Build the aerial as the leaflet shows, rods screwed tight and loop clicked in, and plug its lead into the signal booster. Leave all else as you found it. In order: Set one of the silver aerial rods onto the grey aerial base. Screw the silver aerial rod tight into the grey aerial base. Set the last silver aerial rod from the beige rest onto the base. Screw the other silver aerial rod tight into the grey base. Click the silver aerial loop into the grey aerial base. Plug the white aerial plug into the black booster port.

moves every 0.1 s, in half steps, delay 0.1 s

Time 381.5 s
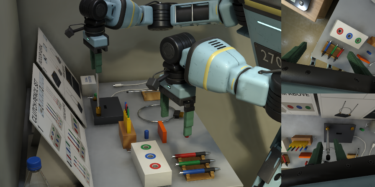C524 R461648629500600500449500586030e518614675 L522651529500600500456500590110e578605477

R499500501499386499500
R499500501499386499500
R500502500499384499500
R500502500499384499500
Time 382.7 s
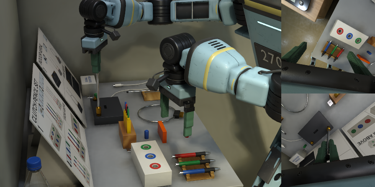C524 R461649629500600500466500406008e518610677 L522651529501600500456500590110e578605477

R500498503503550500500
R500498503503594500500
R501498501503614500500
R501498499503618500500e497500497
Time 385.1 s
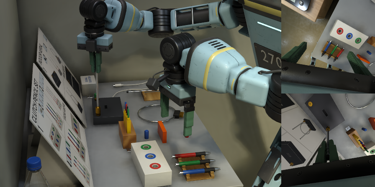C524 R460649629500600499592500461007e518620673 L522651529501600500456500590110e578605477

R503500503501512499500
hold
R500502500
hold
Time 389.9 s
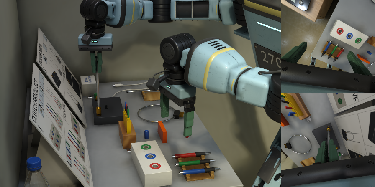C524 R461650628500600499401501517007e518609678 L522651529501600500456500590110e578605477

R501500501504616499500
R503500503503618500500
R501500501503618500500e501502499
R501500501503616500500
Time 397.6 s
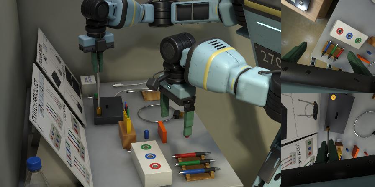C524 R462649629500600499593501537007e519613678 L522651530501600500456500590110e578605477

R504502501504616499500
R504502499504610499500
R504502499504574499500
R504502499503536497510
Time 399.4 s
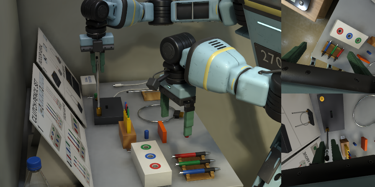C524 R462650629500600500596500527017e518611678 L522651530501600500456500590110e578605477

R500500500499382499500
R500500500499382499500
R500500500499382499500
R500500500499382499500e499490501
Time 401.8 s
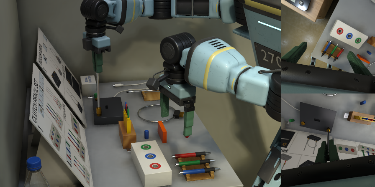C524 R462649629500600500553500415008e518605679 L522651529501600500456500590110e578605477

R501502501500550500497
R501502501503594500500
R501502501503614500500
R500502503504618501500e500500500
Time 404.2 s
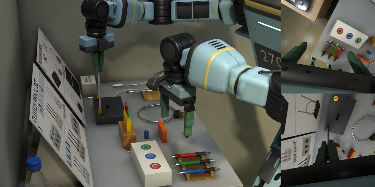C524 R462649629500600499588500548007e519611678 L522651530501600500456500590110e578605477

R500502500503618500500
R499502499503610500500
R499502499503574500500
R499502499503534500510e499498499
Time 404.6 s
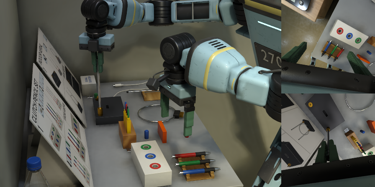C524 R462649629501600499593499464007e519612678 L522651530501600500456500590110e578605477

R500502500501512501500
hold
hold
hold
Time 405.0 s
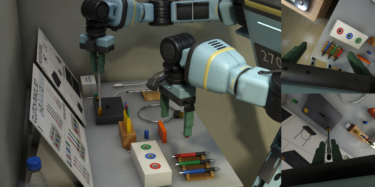C524 R462650629500600500586500449017e519612678 L522651530501600500456500590110e578605477

hold
R500500500501450499500
R500500500500400497500
R501500499499384499500
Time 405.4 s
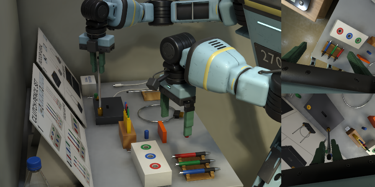C524 R462650629501600501596500473017e519612678 L522651530501600500456500590110e578605477

R501500499499382499500e500488506
R500500500499382499500
R500500500499382499500
R500500500499382499500
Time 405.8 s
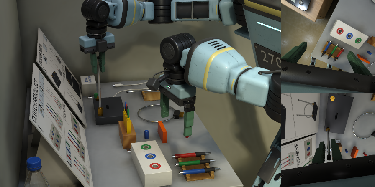C524 R462650629500600501582500558017e518610678 L522651530501600500456500590110e578605477

R500500500499382499500
R500500500499380499500
R500500500499382499500e500490503
R501500501500382497500
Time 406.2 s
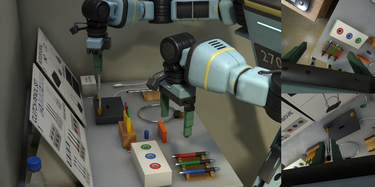C524 R462650629499600500506500600017e519610679 L522651530501600500456500590110e578605477

R501500501500382497500
R501502499499384499500
R501500499499386499500
R500500500499388499500
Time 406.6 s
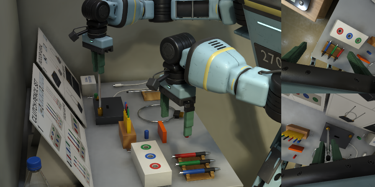C524 R463650629500600500427500568017e519609679 L522651529501600500456500590110e578605477

R500500500499388499500e500490503
R500500500499388499500
R500500500499388499500
R501500499499386499500
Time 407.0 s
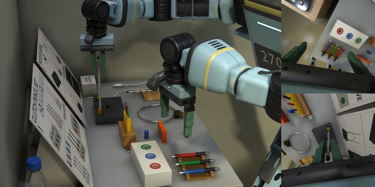C524 R463650629501600499401501490017e519607679 L522651530501600500456500590110e578605477

R503500500499388499500
R501500501499388499500
R500500500499388499500e501494501
R500500500497386500500
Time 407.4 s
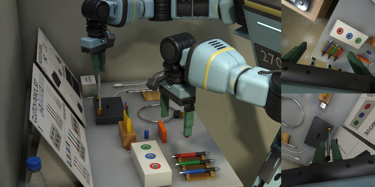C524 R463650629501600500442500418017e519607679 L522651530501600500456500590110e578605477

R500500500497384500500
R501502501500382500500
R500500500500380500500e499492501
R500500500499408499490
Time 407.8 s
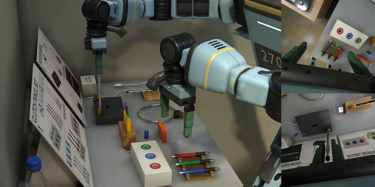C524 R463650629500600500526500403017e519607680 L522651530501600500456500590110e578605477

R500498500499456499500
hold
hold
R500498500501526501500
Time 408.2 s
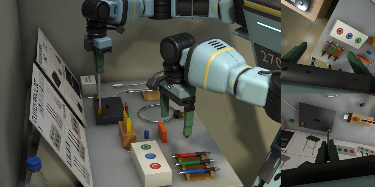C524 R463650629501600500554499416007e519606680 L522651530501600500456500590110e578605477

R500498500501568501497
R500500500501600501500
R500500500501608501500
R500500500503610503500e501498501
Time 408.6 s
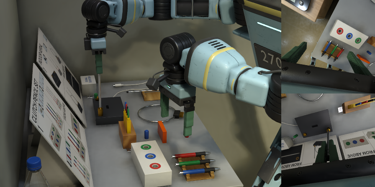C524 R463650629501600499503499400007e519606680 L522651530501600500456500590110e578605477

R499500501503610503500
R500500503503610503500
R501500501504610501500
R501500501504610501500
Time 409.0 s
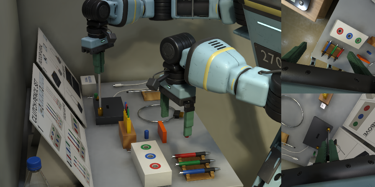C524 R463650628500600498428499430007e519607680 L522651529501600500456500590110e578605477

R501500501504610501500e499498499
R501500501504610499500
R501500501504608499500
R501500501503610500500
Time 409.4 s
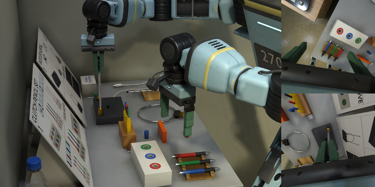C524 R463650629500600498400500506007e519607680 L522651529501600500456500590110e578605477

R501500501503610500500
R501500501501588499500
R501500501501550499500e497496497
R500500500501522499518
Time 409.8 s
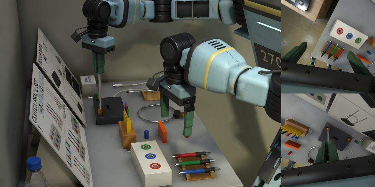C524 R463650629499600499428500569007e519609680 L522651530501600500456500590110e578605477

hold
hold
hold
hold
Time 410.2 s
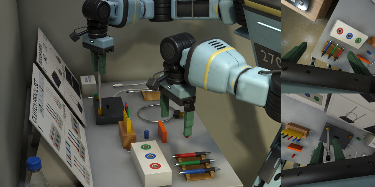C524 R463650629500600499432500573025e519608680 L522651530501600500456500590110e578605477

hold
R510504510487502516513
R519510518473504530500
R520518520466504534500
R513530513468502533500
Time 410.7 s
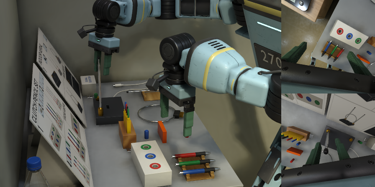C524 R465651631485598488433499574038e525608689 L522651529501600500456500590110e578605477

R503558500471502533500
R493586490473504530500
R489600486473504527500
R486602486473502527500
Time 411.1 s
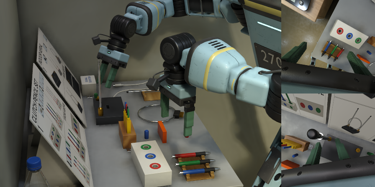C524 R465666631463588469435499576038e537607702 L522651529501600500456500590110e578605477

R486602486473502530500
R487596487476502527500
R496560490485500516500
R500520497
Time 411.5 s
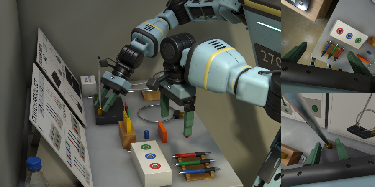C524 R462686628447572456436500577038e540614702 L522651530501600500456500590110e578605477

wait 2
R500502500
hold
R500502500
R500502500
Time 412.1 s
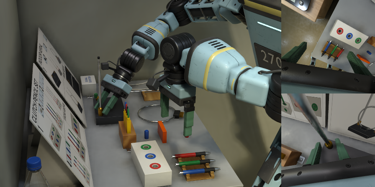C524 R462687628446571455436500577038e540615702 L522651530501600500456500590110e578605477

R500502500499500501500
hold
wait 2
R499500501
R496500501501500499462
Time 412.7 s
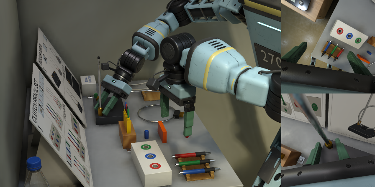C524 R462687628446571454436500577038e540616702 L522651530501600500456500590110e578605477

R496500501
hold
hold
hold
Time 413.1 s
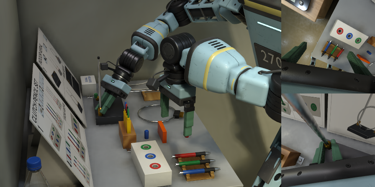C524 R461687628446571455436500577017e540616702 L522651530501600500456500590110e578605477

hold
R500500500500502500500
R500502500500514500500e499500499
R500502500501528501500
R499502501501534501500
